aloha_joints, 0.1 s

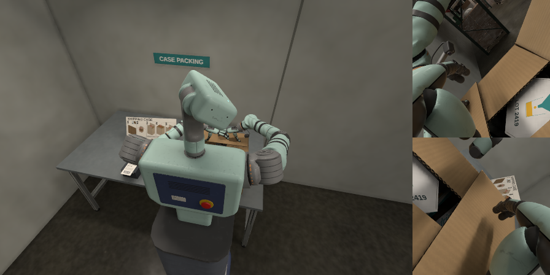R joints 64 33 -71 55 139 -60 -57, 548 -76 324, 3 15 -99, 8 98 15, 81, tips 14 -32 88, 18 110 90, 3 111 91. L joints 42 19 -30 82 103 -85 -26, 464 -10 370, 0 -27 -96, -1 96 -27, 81, tips 13 31 89, 18 -110 90, 3 -111 91. Torso joints 449. Base. Camera -441 -128 1157, 75 16 -64, 20 -98 0
[0.731, 0.327, -0.525, 1.423, 1.797, -1.483, -0.460, 1.00, 0.013, 0.031, 0.089, 0.018, -0.110, 0.090, 0.003, -0.111, 0.091, 1.125, 0.583, -1.237, 0.966, 2.423, -1.053, -0.999, 1.00, 0.014, -0.032, 0.088, 0.018, 0.110, 0.090, 0.003, 0.111, 0.091, 0.449, 0.000, 0.000, 0.000]

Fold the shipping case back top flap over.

[0.677, 0.364, -0.464, 1.482, 1.880, -1.472, -0.483, 1.00, 0.013, 0.031, 0.090, 0.018, -0.110, 0.090, 0.003, -0.110, 0.091, 1.163, 0.545, -1.278, 0.919, 2.403, -1.112, -0.972, 1.00, 0.013, -0.034, 0.086, 0.018, 0.110, 0.089, 0.003, 0.111, 0.091, 0.449, 0.000, 0.000, 0.000]
